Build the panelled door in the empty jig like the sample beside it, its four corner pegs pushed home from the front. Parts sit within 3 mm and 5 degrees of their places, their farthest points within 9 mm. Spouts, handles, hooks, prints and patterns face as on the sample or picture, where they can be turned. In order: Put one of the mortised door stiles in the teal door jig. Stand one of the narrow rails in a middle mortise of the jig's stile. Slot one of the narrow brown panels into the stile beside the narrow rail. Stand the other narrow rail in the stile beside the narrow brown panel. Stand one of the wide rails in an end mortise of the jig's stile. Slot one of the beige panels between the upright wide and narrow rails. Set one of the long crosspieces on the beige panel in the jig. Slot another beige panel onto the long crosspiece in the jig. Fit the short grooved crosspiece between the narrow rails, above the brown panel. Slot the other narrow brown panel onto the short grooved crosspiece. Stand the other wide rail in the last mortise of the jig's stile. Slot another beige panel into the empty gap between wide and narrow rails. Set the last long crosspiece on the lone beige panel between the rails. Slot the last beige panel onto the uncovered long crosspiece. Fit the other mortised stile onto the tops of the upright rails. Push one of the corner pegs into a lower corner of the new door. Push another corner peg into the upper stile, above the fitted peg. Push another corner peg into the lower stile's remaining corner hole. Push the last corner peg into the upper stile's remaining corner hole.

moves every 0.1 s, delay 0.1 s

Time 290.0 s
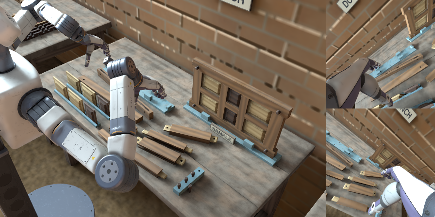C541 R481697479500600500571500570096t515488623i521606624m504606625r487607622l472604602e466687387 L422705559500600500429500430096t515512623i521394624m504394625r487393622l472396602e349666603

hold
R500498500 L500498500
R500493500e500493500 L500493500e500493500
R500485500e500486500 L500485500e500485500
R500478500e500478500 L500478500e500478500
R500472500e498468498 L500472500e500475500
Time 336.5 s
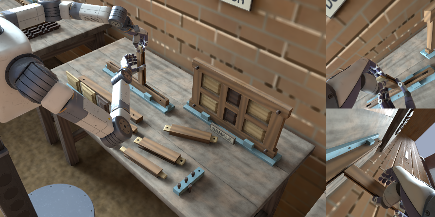C541 R465733591570513570429511569049t515515624i521579625m504578625r488579622l473581609e453719459 L468710590500600500429500430013t515467624i521439625m504439626r487438622l472437609e369663595

hold
Lt500494500i500505500m500506500r500506500l500505500
hold
Lt500494500i500506500m500506500r500506499l501505500
Lt500499499i500502499m500501499r500507499l501506500
Lt501487495i499507497m501504498l500506500
Lt503474489i499512495m501507496
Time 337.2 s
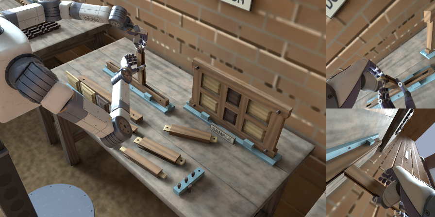C541 R465733591570513570429511569049t515515624i521579625m504578625r488579622l473581609e453719459 L468710590500600500429500430005t515464625i521444626m503444626r487446621l473443609e369663595

Lt504467484i499517493m501510495
hold
Li498518492m500511495
Li498518492
L500501500
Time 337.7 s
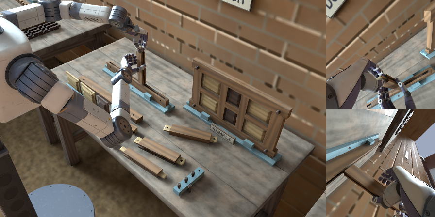C541 R465733591570513570429511569049t515515624i521579625m504578625r488579622l473581609e453719459 L468710590500600500429500430002t515460624i520444625m504443626r487449621l472447609e369663595

L500503500
L500506500
L500510500500500501500
L500514500499500502500
L500517500
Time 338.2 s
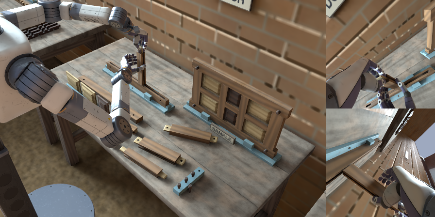C541 R465732591570513570429511569049t515514624i521579625m504578625r488579622l473581609e453719459 L468711590500600500429500430001t516461624i524445625m503444625r487449621l472447609e369664595

L499519500499500502500
L499521500
L500522500
Rt499502500 L500522500498500503500
L499521500
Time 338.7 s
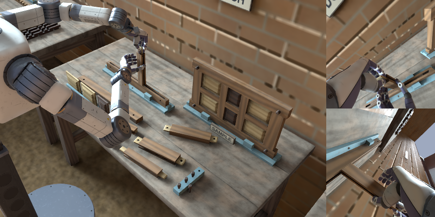C541 R465732590570513570429511569050t515514624i521579625m504578625r488579622l473581609e453719459 L468712590501600500429501430001t516461624i524445625m503444625r487449621l472447609e370664594

L499519500499500503500
L500514500
L500509499500500501500
Rt500503500 L501505499
L500502499
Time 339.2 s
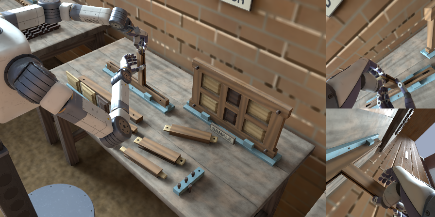C541 R465732591570513570429511569049t514514624i521579625m504578625r488579622l473581609e453719459 L468712590500600500429500430001t516461624i524445625m503444625r487449621l472447609e370664594

L501501499
hold
Rt501503500
hold
hold
R497500497 Lt501483494i497509497m501505498
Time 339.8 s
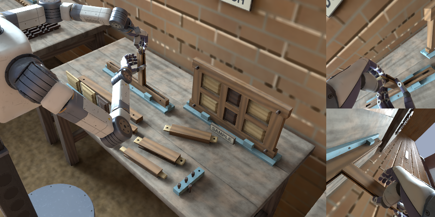C541 R465732591570513570429511569049t515515624i521579625m504578625r488579622l473581609e453719459 L468712590500600500429500430001t516461624i524445625m503444625r487449621l472447609e370664594

R494498492t501503500 Lt499500500i500501500m500501500
R489496484 Lt500502500i501498500m500498500r500498500l500498500
R485494477t500501500i500501500m500502500r500502500l500502500 Lt500503500i501496500m500496500r500495500l500495500
R486496470500502503500 Lt500506500i501491500m500492500r500488500l501492500
R490499467500504507500t500498500 Lt500507500i499491500m501492500r500489500l500492500
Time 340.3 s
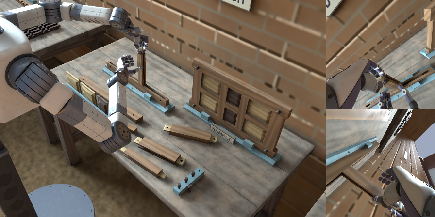C541 R461731584570514570429511569048t516516625i521579625m504579625r488580622l473582609e453721454 L469712590500600500429500430008t516465624i525442625m503441625r487446621l472444609e370664594

R497505464500506512500t500497500i500501500 Lt500504500i497492500m501493500l500492500
R504508463500508516500 L500500501i497495500m501496500
R508511462500509518500 L500496501i497497500l500497500e499496501
R509511461500510518500 L500490501t499500500i497499500m500501500e498491502
R508511461500509519500 L500479500i499502500m500503500
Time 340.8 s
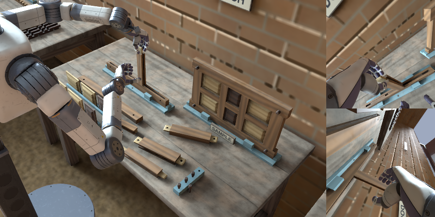C541 R461734566572531562436495577052t515513625i521580625m504580625r488581622l473583609e448724438 L468711590500600500429500430022t516470624i521433625m504433625r487437621l472435609e370664594

R508511461500509519500 L498471498500501499500t500508500i500496500m500495500r500492500l500492500
R508510462500509518500 L490472491501505497500t500509500i501494500m500493500r500491500l500491500
R509511461499510518500 L479480484501510494500
R509511461499510518500 L470491477501514492500
R508511462500509518500e489494468 L465500473501515492500e461507519
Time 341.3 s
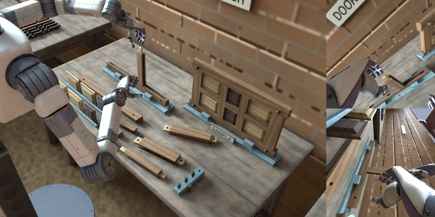C541 R466740546568554550454478586052t515513625i521580625m504580625r488581622l473583609e443724422 L464700586505600501423505436035t515478624i521428625m504428625r487428621l472426609e365659598

R508511462500509518500e489493469 L464509469500512494500e466509514
R509510461500510518500 L465518468500508496500e474511509
R509510462499510518500 L468527468
R509511462499510518500 L470532469500500501500
R509510463499510518500 L472537470499497503500
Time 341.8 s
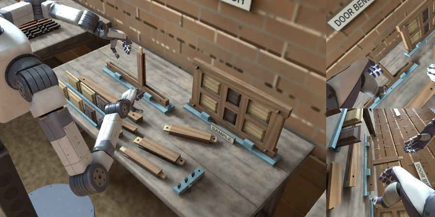C541 R470746527555573540476468592052t515513625i521580625m504580625r488581622l473583609e439720406 L447707571514599501415512448036t515479624i521427625m504428625r487428621l472426609e350665604

R508510463499510518500 L472541470499495504500
R507509463499510518500 L473543469499494505500e506524492
R507510463498510517500 L473545468500493506500e510526489
R506509464498510517500 L474545469500492506500e511528487
R506509464497511517500 L473547470499492506500e510531484
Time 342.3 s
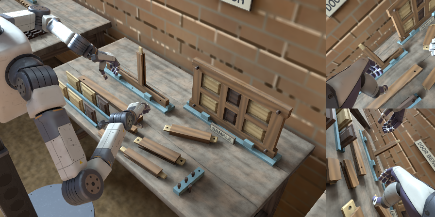C541 R473751508537588530502467594052t515513625i521580625m504580625r488581622l473583609e438711392 L434727556506600501420506440036t515479624i521427625m504428625r487428621l472426609e351676601

R505508464497511517500 L477544474499493505500e507529485
R504507465497511517500 L482539480500495504500e505525486
R504507465496512516500 L490529488e503517490
R503506466496512516500 L496519495
R502506467495512516500 L500509500
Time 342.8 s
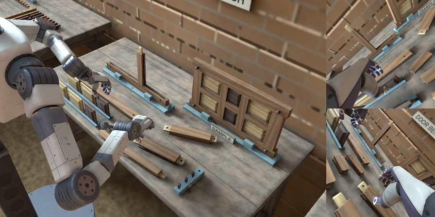C541 R474755491515597520528476593052t515513625i521580625m504580625r488581622l473583609e437700382 L425745545500600500425500433036t515479624i521427625m504428625r487428621l472426609e354689594

R501505467495512516500
R501506468495512516500
R501507468495511515500
R501510473495510513500
R500513479496508510500
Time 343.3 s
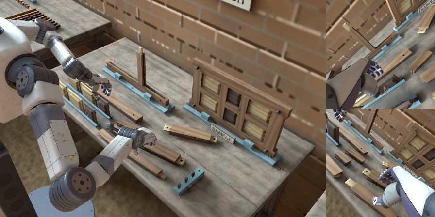C541 R474758475492599512550494586052t515513625i521580625m504580625r488581622l473583609e437689375 L425747546500600500425500434036t515479624i521427625m504428625r487428621l472426609e354690594

R500514488
R500512496
R500508500
R500503500500500500500
R500500500
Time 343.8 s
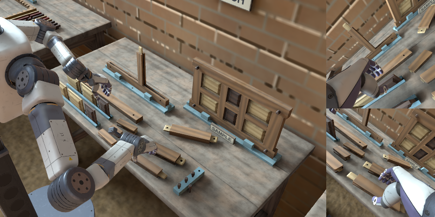C541 R474764470486599510555500584052t515513625i521580625m504580625r488581622l473583609e437688374 L425747546500600500425500434036t515479624i521427625m504428625r487428621l472426609e354690594

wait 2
L500503500
L500507500
L500514500
L500519500
L500523500499500500500
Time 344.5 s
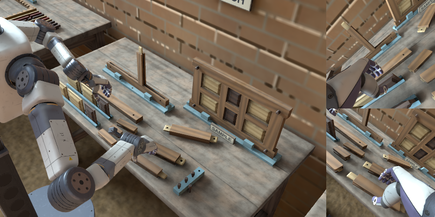C541 R474764470486598510555500583052t515513625i521580625m504580625r488581622l473583609e437688374 L425750546500600500425500434036t515479624i521427625m504428625r487428621l472426609e353691593

L500522500
L500517500e499505497
L500511500
L501505500
hold
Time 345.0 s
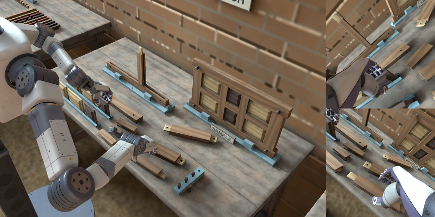C541 R474764470486598510555500583052t515513625i521580625m504580625r488581622l473583609e437688374 L425759546500600500425500434036t515479624i521427625m504428625r487428621l472426609e352695592

hold
Lt500494500i500504500m500505500r500504500l500506500
hold
Lt500494500i500504500m500505500r500504500l500505500
Lt500495500i500504500m500505500r500504500l500505500
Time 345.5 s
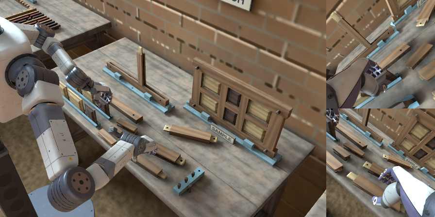C541 R474764470486598510555500583052t515513625i521580625m504580625r488581622l473583609e437688374 L425759546500600499425500434027t515474624i521431625m504432625r487431621l472431609e352695591

Lt500496500i500504500m500505500r500504500l500505500
Lt500496500i500504500m500505500r500504500l501505500
Lt500496500i500504500m500505500r500504500l501505500
Lt500495500i500504500m500505500r500504500l500505500
Lt500500499i500504500m500501500r500504500l500505500
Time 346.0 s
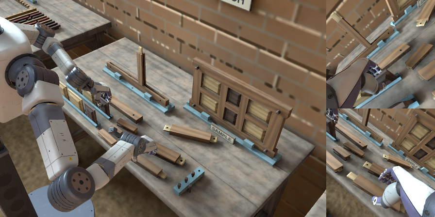C541 R474764470486598510555500583052t515513625i521580625m504580625r488581622l473583609e437688374 L425759546500600499425500434015t515468625i521437625m504439626r487437621l473438609e352695591

Lt500500499i500504500r500504500l500505500
Lt500495499i500501500m500502499r500505500l500502500
Lt501489498i500502499m500503499
Lt501485496i500503498m500504498l500499500
Li500505498
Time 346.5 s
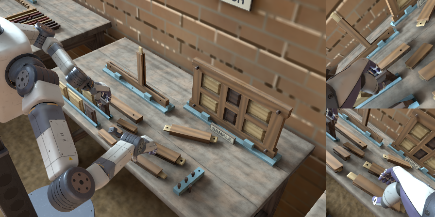C541 R474764470486598510555500583052t515513625i521580625m504580625r488581622l473583609e437688374 L425759546500600500425500434013t515467625i521439625m504440625r487442622l472443609e352695591

hold
Lm500505499r501503499
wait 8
L500496500
L500490500
L501480500
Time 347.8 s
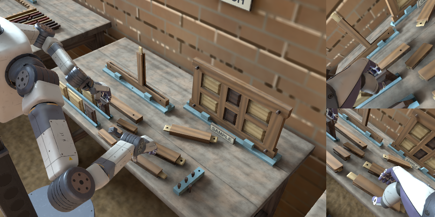C541 R474764470486598510555500583052t515513625i521580625m504580625r488581622l473583609e437688374 L425758546500600500425500434012t515467624i521439625m504440626r488442622l472442609e352695592

L502473502500499501500
L506471510499498503500e506482508
L511473520498498507500
L519479535497497512500
L524485545496496515500
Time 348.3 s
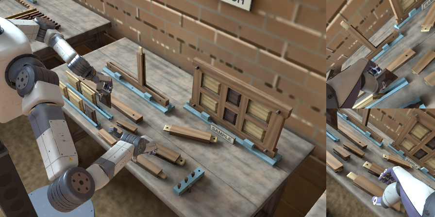C541 R474764470486598510555500583052t515513625i521580625m504580625r488581622l473583609e437688374 L428746551494600498427494432012t516466624i521438625m504440626r488443622l472442609e354689595

L528488551496495514500t499488497m501504498r500502499
L528489552497497510500e510480503
L526489552e505483504
L524489552500500499500e499485506
L523491552502502492500e492491507
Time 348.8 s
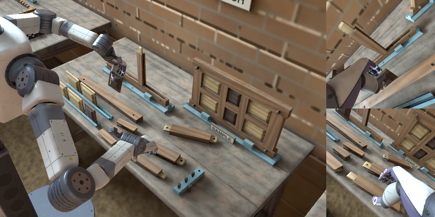C541 R474764470486598510555500583052t515513625i521580625m504580625r488581622l473583609e437688374 L440740575477597492433478429012t516466625i521438625m504440626r488443621l472442609e358679597

L522491551504504487500e485493509
L522494548505505485500
L522499542505504486500
L522507529504503490500
L520514517502502494500
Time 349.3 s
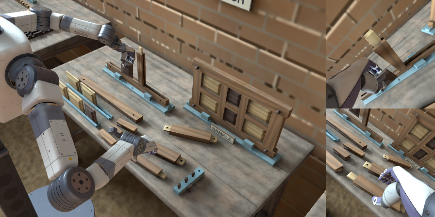C541 R474764470486598510555500583052t515513625i521580625m504580625r488581622l473583609e437688374 L451738599496600498426496433012t516466625i521438625m504440626r488443621l472442609e353677600

L517514507501501497500
L511511503
L505505500
hold
hold
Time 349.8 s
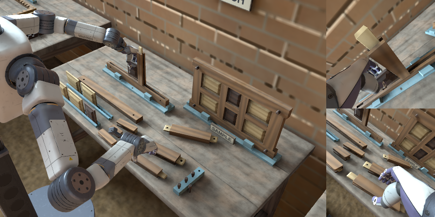C541 R474764470486598510555500583052t515513625i521580625m504580625r488581622l473583609e437688374 L457743602499600500425499434012t516466625i521438625m504440625r488443621l472442609e357680597

L500500500t498488496
hold
L501502499500502500500
L502505498500505501500
L502506498499506501500
hold
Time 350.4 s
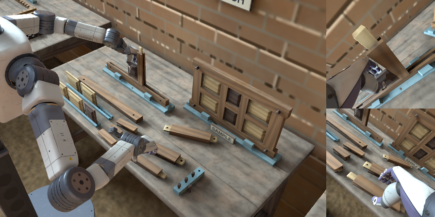C541 R474764470486598510555500583052t515513625i521580625m504580625r488581622l473583609e437688374 L457744601499600500423499436012t516466625i521438625m504440626r488443621l472442609e357680597

hold
hold
L500500499499501499500
L500501499
L500503500499501499500
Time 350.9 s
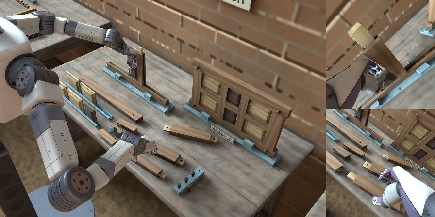C541 R474764470486598510555500583052t515513625i521580625m504580625r488581622l473583609e437688374 L458745601499600498421498439012t516466625i521438625m504440626r488443621l472442609e357680597

L500505500
L500506500
L500505500
L500503500
hold
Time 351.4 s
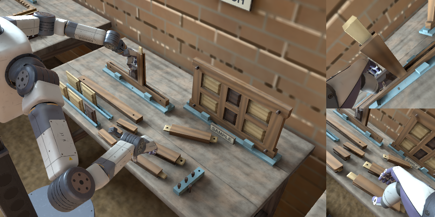C541 R474764470486598510555500583052t515513625i521580625m504580625r488581622l473583609e437688374 L458747601500600498421499439012t516466625i521438625m504440626r488443621l472442609e357682597

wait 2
L501499499
L502499499
L504500498
L504501497t497489497m500505498
L503501496e504497499
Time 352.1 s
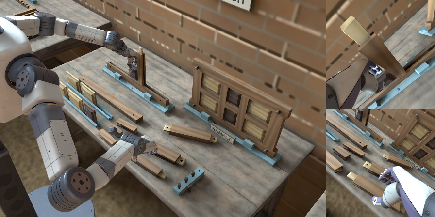C541 R474764470486598510555500583052t515513625i521580625m504580625r488581622l473583609e437688374 L458747601500600498421499439012t516466625i521438625m504440626r488443621l472442609e357682596

L502500497
hold
hold
hold
R500502500 L500500500t498491497i500504499m500503498
R500505500 Lt499497499i500501499m500501499r500501500
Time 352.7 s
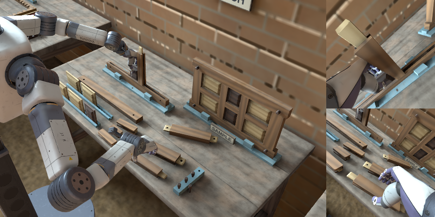C541 R474764470486598510555500583052t515513625i521580625m504580625r488581622l473583609e437688374 L459747600500600498421499439012t515467625i521438625m504440625r488443621l472442609e359681596

R500510499 Lt500501500i500499500m500499500r500499500l500499500
R501515499 Lt500503500i500497500m500497500r500497500l500496500
R501517499 Lt500505500i500495500m500495500r500496500l500494500
R500517500 Lt499511499i500490500m500490500r500491500l500491500
R500513500 Lt500508499i500494500m500492500r500491500l500491500
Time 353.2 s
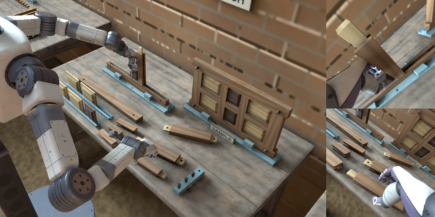C541 R474769470486598510555500583052t515513625i521580625m504580625r488581622l473583609e437690376 L459747600500600498421499439019t515470625i521435625m504437625r488441621l472439609e359681596

R500508500 Lt500504499i500498500m500496500r500491500l500491500
hold
R500501500 Lt500499500
hold
Rt500505500i500495500m500495500r500495500l500496500
hold
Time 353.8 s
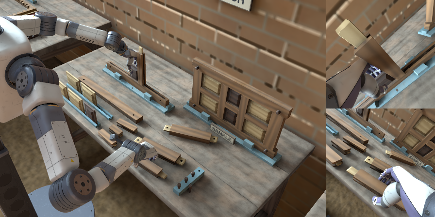C541 R474773470486598510555500583052t515513625i521580625m504580625r488581622l473583609e436692377 L460747599500600498420499439032t515477624i521430625m504430625r488429622l472427609e359681596

Rt500505500i500495500m500495500r500495500l500496500
Rt500504500i500495500m500495500r500495500l500496500
Rt499504500i500496500m500495500r500495500l500496500
Rt499504500i500496500m500495500r500495500l500496500
Rt500505500i500496500m500495500r500495500l500496500
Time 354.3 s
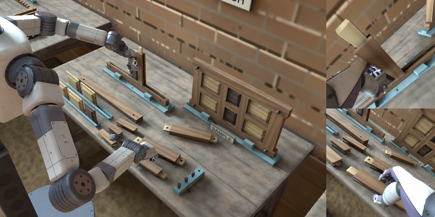C541 R474773470486598510555500583037t515520625i521572625m504572625r488572622l473576609e436692377 L459747600500600498420499439032t515477624i521430625m504430625r488429622l472427609e359681596

Rt500505500i500496500m500495500r500495500l500496500
Rt500501500i500501500m499500500r500495500l500494500
Rt501508498i500497499m500499499l500494500
Rt501515496i500494499m500498499
Rt501520495i500490498m501495499r500497499
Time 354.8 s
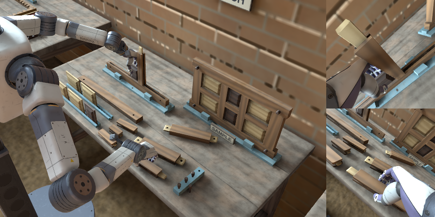C541 R474773470486598510555500583032t515523625i521570625m504569625r487566622l473568609e436692377 L459747600500600498421499439032t515477624i521430625m504430625r488429622l472427609e359681596

Rt501518495
Rt500518495i499489497m500494498r500496499l500499500
hold
hold
hold
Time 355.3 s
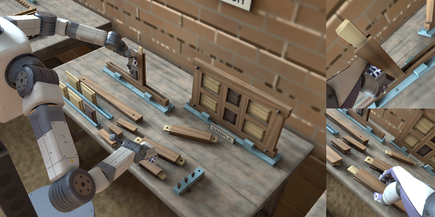C541 R474773470486599510555500583029t516525624i521570625m504568625r487566622l473566609e436692377 L459747600500600498421499439032t515477624i521430625m504430625r488429622l472427609e359681596

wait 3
R500495500 L500496501
R500489500 L499490501
R500479501t499518496 L498479503
R499472503500499499500 L496471504
R496468511501497496500 L495464506
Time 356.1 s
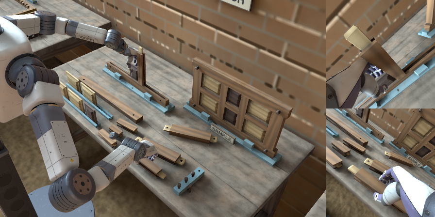C541 R474769470486598510555500583028t516525624i520569625m504568625r487565622l473566609e437690376 L459744600500600498420499439032t515477624i521430625m504430625r488429622l472427609e358680597

R493470521501494493500 L493461507500499500500t500496500i500504500m500505500r500505500l500505500
R490475534501492488500 L488458512500498500500e487477512
R489479543500490485500 L481456519500497500500t500496500i500504500m500505500r500505500l500505500
R487481548500488483500 L476454524500496500500t500499500i500501500m500501500
R486482548501488482500t498518495r501496499 L474454526500496500500t500496500i500501500m500501500
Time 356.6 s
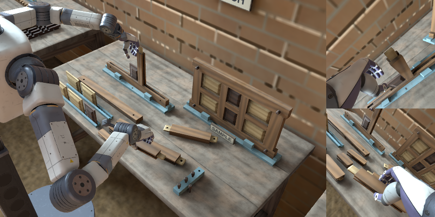C541 R471756482499599510546492589029t515525625i520569625m504568625r487565622l473566609e436694378 L454725605500600498422499437024t515473624i521434625m504435625r488434622l472432609e352670602

R486483547501488482500 L474454527501496501500t500498500i500501500
R486483547501488482500 L474453527501496501500t500495499i500503500m500502500
R487482546501488483500 L475456525501496500500t500501500i500499500m500501500e477477508
R487482547501488483500 L477459523500496500500t500495499i500502500m500502500
R486482547501488483500 L482469518500497500500t499502501i500500501m500499500
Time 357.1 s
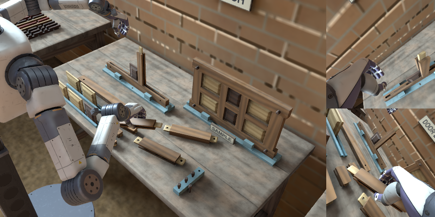C541 R465747505526596514522480595029t515525625i520569625m504568625r488566622l473566609e438711393 L442702617500600500427500432018t516469624i521436625m504437625r488435621l472433609e340660607

R487483547501488483500 L489480511500498500500
R487484546501488483500 L495490506
R488484546501488483500 Lt500501500i500500499
R487484547501488482500
R487484547501488482500
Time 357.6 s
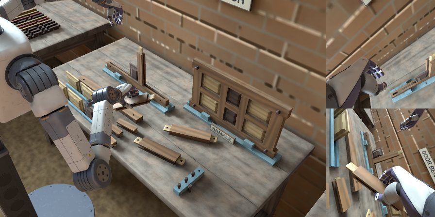C541 R459738528549584523496476597028t514525624i520569625m504567624r488565622l473566609e440723414 L436693623500600500429500430020t515471625i521436626m504436625r488435621l472433609e335655608

R487484546501488483500
R487483546501487483500t501518495m501496500
R488484546501487483500
R488484546501488483500
R488484546501488483500
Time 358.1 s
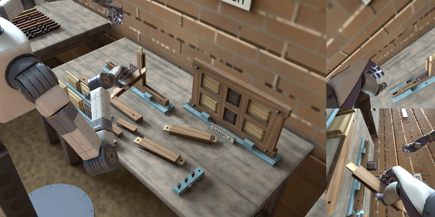C541 R454730551566566536470480593028t514525624i520569625m504567625r488565622l473566609e443727435 L436693623500600500429500430020t515471624i521436625m504436625r488435621l472433609e335655608

R488484546501488483500
R488484546501488482500
R488484546501488483500
R489484546501488483500
R490484545501488483500
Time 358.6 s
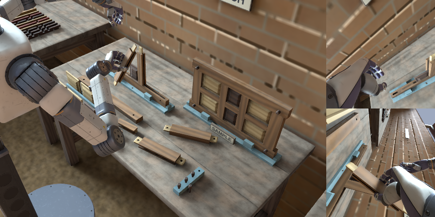C541 R448721574574545551447491585028t514525624i521569625m504567625r488565622l473566609e447724455 L436693623500600500429500430020t515471624i521436625m504436625r488435621l472433609e336656608

R489485545501488483500
R490485545501488484500
R493489543501489485500
R498493539500490487500
R506502533500493491500
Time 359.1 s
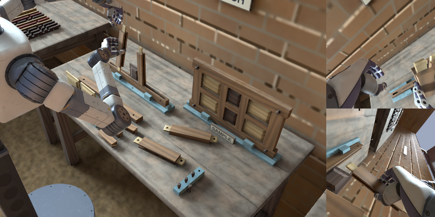C541 R443713597572523566432507573028t514525624i521569625m504567625r488565622l473566609e452716473 L436693623500600500429500430020t515471624i521436625m504436625r488435621l472433609e335656608

R513508526
R513511518500499499500
R510507510
R505504504
hold
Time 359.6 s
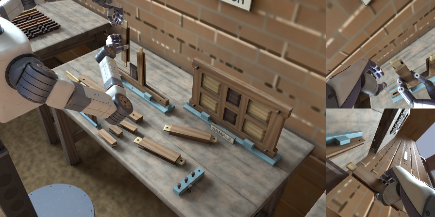C541 R447716609570517570428513568028t514525624i521569625m504567625r488565622l473566609e453711481 L436693623500600500429500430020t515471624i521436625m504436625r488435621l472433609e335656608

hold
hold
R501500499502500498500
R502501498504500496500
R503501497505500495500
R502500498505500495500
